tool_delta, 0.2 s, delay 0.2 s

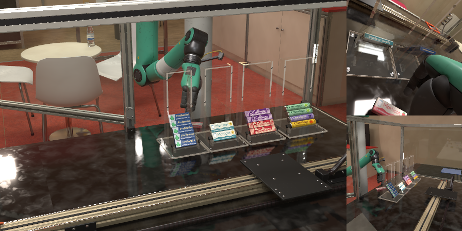R 55 618 1611, -7 100 1, -24 -1 -97, 31, tips 22 22 153, 22 93 154, 8 54 93. Camera 1582, 0 37 93, 100 1 0

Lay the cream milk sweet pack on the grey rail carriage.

R507495509500498492501t500500500i500500500m500500500
